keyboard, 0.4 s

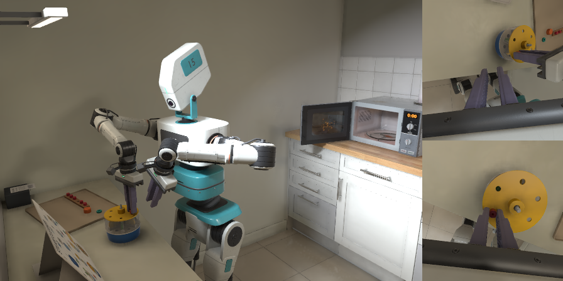R -344 649 1295, 0 100 0, -74 0 67, 15. L -234 556 1170, -34 86 37, -59 -50 63, 20. Base. Camera 778, -1 27 96, 100 3 0

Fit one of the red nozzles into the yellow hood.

R> f16 x15
